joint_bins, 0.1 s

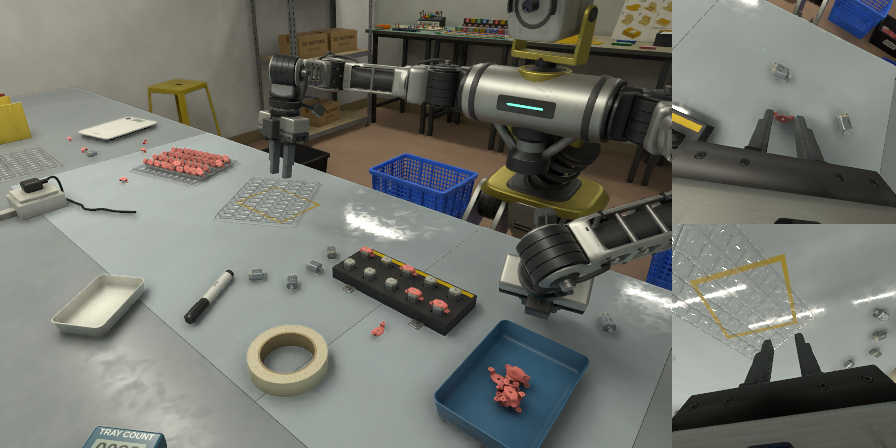R joints 95 73 -82 102 -91 93 -151, 447 -379 110, 18 0 -98, 0 100 0, 31. L joints 91 35 -103 71 125 -105 51, 416 193 31, -62 -15 -77, -24 97 0, 30. Torso joints 242. Base. Camera 1046 352 486, -64 -60 -48, -68 73 -2

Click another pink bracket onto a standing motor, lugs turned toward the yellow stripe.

128 128 128 128 128 128 128 71 127 129 128 130 127 130 128 69 128 128 128 128
